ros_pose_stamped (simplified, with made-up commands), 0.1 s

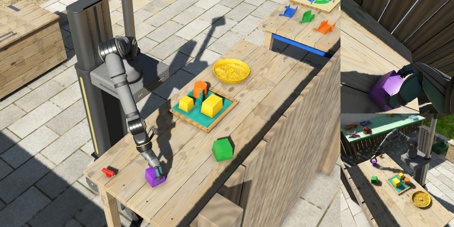R 492 -308 50, 0 0 -100, 95 -33 0, 55, tips 12 5 105, 17 72 105, 3 72 105. Base. Camera 1181 -1033 1335, -46 56 -69, 78 63 -2
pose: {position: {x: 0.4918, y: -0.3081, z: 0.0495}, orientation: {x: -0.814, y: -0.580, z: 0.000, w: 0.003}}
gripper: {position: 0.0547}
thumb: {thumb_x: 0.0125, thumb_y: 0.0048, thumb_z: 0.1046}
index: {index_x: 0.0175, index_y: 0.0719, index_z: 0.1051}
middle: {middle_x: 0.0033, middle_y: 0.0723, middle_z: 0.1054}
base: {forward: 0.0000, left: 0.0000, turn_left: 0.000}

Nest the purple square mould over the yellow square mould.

pose: {position: {x: 0.4917, y: -0.3079, z: 0.0477}, orientation: {x: -0.814, y: -0.580, z: 0.000, w: 0.003}}
gripper: {position: 0.0380}
thumb: {thumb_x: 0.0135, thumb_y: 0.0176, thumb_z: 0.1046}
index: {index_x: 0.0175, index_y: 0.0627, index_z: 0.1051}
middle: {middle_x: 0.0035, middle_y: 0.0681, middle_z: 0.1054}
